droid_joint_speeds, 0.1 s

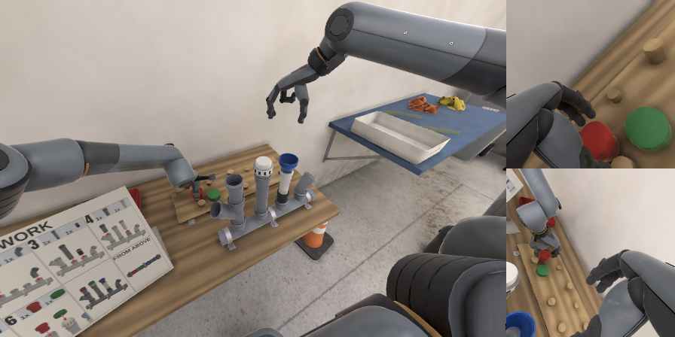R joints 112 98 -90 110 122 -63 -10, 548 -277 396, -1 0 -100, 73 69 -1, 70, tips 17 3 123, 28 90 125, 6 90 125, -13 40 66. L joints 101 31 -120 70 -101 36 -105, 664 35 62, 1 1 -100, -100 1 -1, 61, tips 17 -8 123, 27 -86 125, 6 -86 125, -13 -40 66. Torso joints 650. Base. Head -19 41. Camera 130 -28 613, 71 -25 -66, -33 -94 0

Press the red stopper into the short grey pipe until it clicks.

[0.00, 0.00, 0.00, 0.00, 0.00, 0.00, 0.00, 0.27, 0.000, 0.000, 0.000, 0.000, 0.000, 0.000, 0.000, 0.000, 0.000, 0.000, 0.000, 0.000, -0.03, -0.04, 0.00, -0.04, -0.02, -0.01, 0.03, 0.50, 0.000, -0.060, 0.000, -0.010, 0.060, 0.000, 0.000, 0.050, 0.000, 0.000, 0.000, 0.000, 0.000, 0.000, 0.000, 0.00, 0.00, 0.00]
